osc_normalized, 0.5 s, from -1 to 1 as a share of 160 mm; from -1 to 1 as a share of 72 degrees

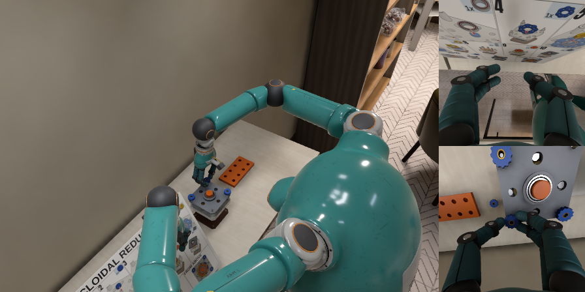R 457 -6 126, 0 1 -100, 8 100 1, 16, tips 0 -20 145, 12 14 146, -12 14 146. L 313 322 218, -1 -1 -100, -1 -100 1, 39, tips 0 29 145, 12 -27 147, -12 -27 147. Base. Camera -83 642 1082, 43 -59 -69, -82 -58 -2

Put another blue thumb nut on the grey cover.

[0.004, -0.005, 0.005, 0.001, 0.006, -0.691, 0.98, 0.000, 0.009, -0.003, 0.000, -0.006, 0.000, 0.000, -0.009, 0.000, 0.000, 0.000, 0.000, 0.000, 0.000, 0.000, 0.38, 0.000, 0.000, 0.000, 0.000, 0.000, 0.000, 0.000, 0.000, 0.000, 0.000, 0.000, 0.000]
